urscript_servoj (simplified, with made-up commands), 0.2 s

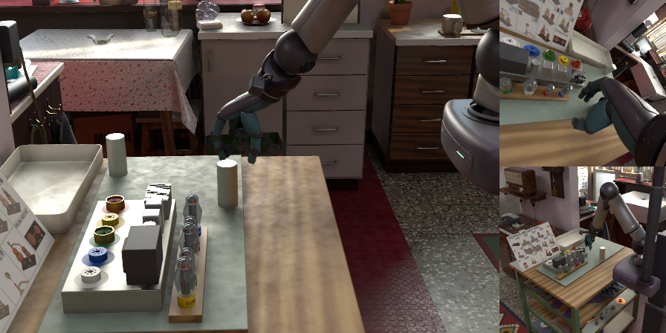R joints -21 35 -31 117 -41 -2 69, 532 -71 216, -1 0 -100, 89 -46 -1, 43, tips 15 18 124, 23 77 126, 6 76 125, -10 41 66, -21 39 59. Torso joints 805. Base. Camera 509 1150 703, 0 -92 -39, -100 0 -1
servoj([-0.3718, 0.6107, -0.5480, 2.0425, -0.7221, -0.0316, 1.2103])
rq_move(140)
set_thumb([0.015, 0.018, 0.124])
set_index([0.023, 0.077, 0.126])
set_middle([0.006, 0.076, 0.125])
set_ring([-0.010, 0.041, 0.066])
set_little([-0.021, 0.039, 0.059])
set_torso([0.805])
set_base([0.000, 0.000, 0.0000])

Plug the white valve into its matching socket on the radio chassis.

servoj([-0.5224, 0.7234, -0.6094, 1.9387, -0.5445, 0.1283, 1.3533])
rq_move(157)
set_thumb([0.015, 0.017, 0.124])
set_index([0.023, 0.076, 0.126])
set_middle([0.007, 0.076, 0.125])
set_ring([-0.010, 0.041, 0.067])
set_little([-0.021, 0.039, 0.060])
set_base([0.000, 0.000, 0.0001])
